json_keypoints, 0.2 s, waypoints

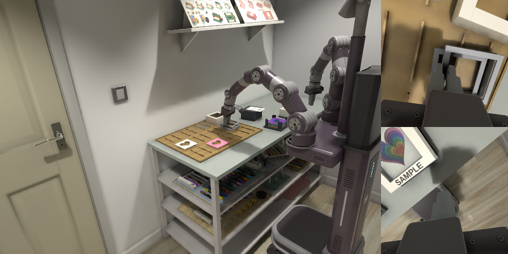R 270 -373 914, 9 -5 -99, -48 -88 -1, 0. L 598 117 846, 27 -6 -96, 7 -99 8, 9. Base. Camera -434 1260 1445, 72 -58 -37, -65 -75 -8
{"right": {"points": [259.2, -367.1, 1033.3, 275.3, -363.8, 914.0, 265.7, -381.3, 913.9]}, "left": {"points": [566.4, 123.9, 961.1, 599.5, 102.6, 846.9, 597.4, 130.9, 844.6]}, "base": [0.0, 0.0, 0.000]}

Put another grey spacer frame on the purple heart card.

{"right": {"points": [259.1, -366.9, 1033.4, 275.1, -363.6, 914.1, 265.5, -381.2, 914.0]}, "left": {"points": [566.4, 123.6, 968.3, 599.4, 102.9, 854.0, 597.4, 130.1, 851.7]}}
